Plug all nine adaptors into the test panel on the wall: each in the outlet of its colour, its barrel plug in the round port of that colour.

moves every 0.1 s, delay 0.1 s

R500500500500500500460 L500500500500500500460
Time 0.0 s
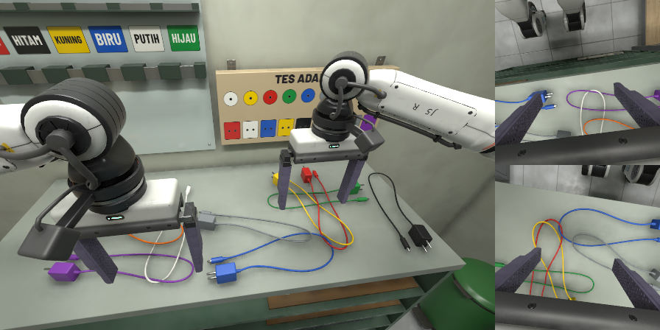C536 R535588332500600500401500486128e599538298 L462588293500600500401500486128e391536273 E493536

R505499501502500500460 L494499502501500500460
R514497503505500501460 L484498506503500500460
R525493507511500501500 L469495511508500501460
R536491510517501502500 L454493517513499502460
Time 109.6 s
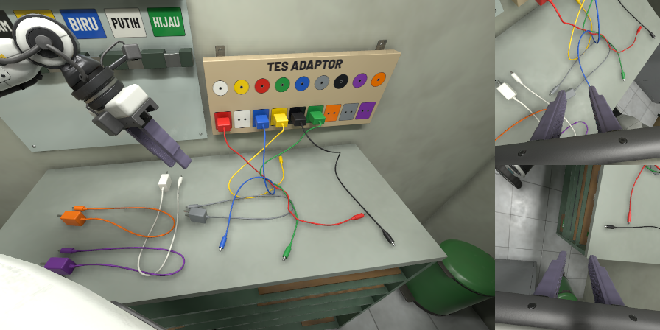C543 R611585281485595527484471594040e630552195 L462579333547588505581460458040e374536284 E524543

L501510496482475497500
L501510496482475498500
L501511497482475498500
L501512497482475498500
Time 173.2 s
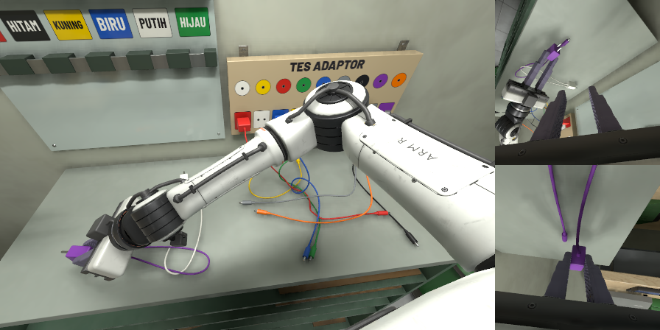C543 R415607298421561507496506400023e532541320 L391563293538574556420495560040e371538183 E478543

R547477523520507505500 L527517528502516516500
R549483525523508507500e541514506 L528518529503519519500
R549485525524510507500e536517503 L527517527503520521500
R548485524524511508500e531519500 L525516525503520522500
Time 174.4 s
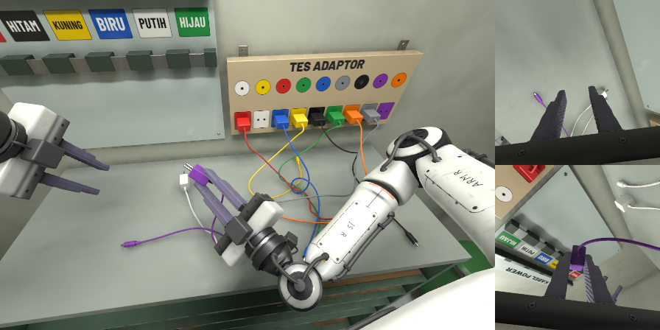C543 R478581328437487577439569461023e574560319 L422583326504589545523455586040e377543234 E478543

R554482519516516512500e532523477 L520512524504520522500
R552484517513516511500e529519477 L521512525504521521500
R549486515510515510500e525514479 L523512525503521521500
R544489513507513508500e522510481 L524512526503521521500
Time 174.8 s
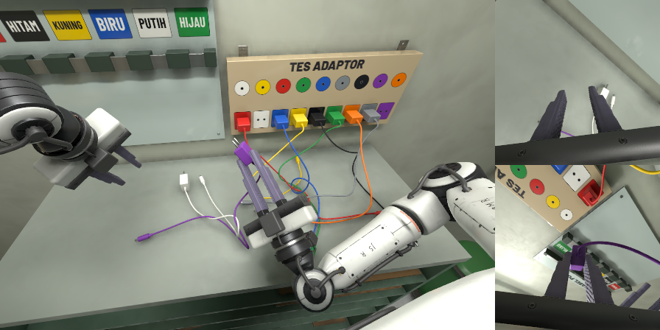C543 R501574336461461584422562493023e589571309 L431588336490586550562466571040e385542247 E478543

R538492511505511506500e519508483 L525514528504521521500
R529494508503508504500e514504488 L527516530504520520500
R521496505502506503500e509503491 L528518531503519519500
R511498503501504502500 L526522528503516516500
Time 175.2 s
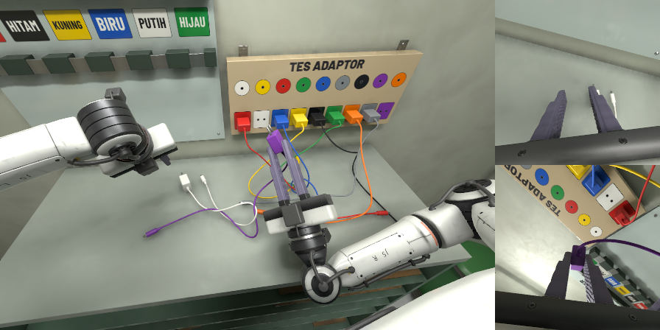C543 R516570341477453585417555508023e598574302 L442594349480579558588488546040e397541260 E478543

L521525522502511511500
L512524512501506505500
R500500500 L504519504
L500511500
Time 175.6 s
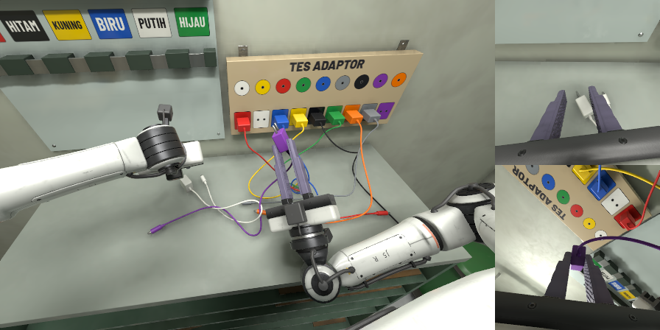C543 R518570341480452585417554511023e599575301 L449605357478575563595501532040e407545267 E478543

L500504499
hold
L500500500500500500500
L500501500
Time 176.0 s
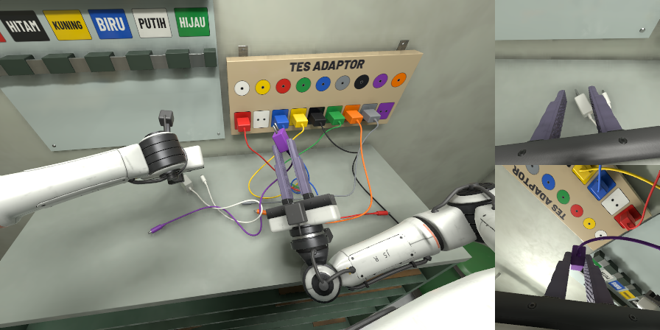C543 R518570341480452585417554511023e599574301 L450606357478575563595500533040e407547267 E478543

L503504499500496500500
L506507498500492500500e514502507
L506510498500488500500e521504510
L505512497500484500500e528508512
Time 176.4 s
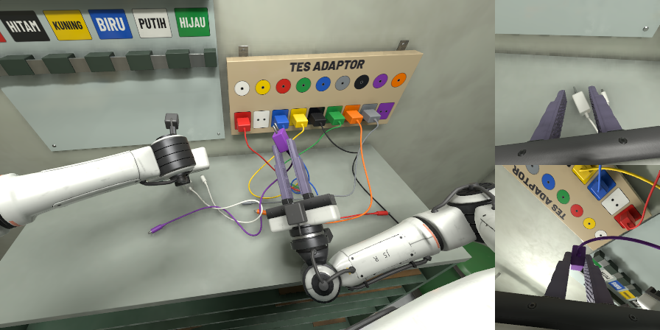C543 R518570341480452585417554511023e599575301 L451609357473574561592500540040e410547268 E478543

L504515497500482500500
L502517497501483501500
L501519498501489501500
L501520499500496500500
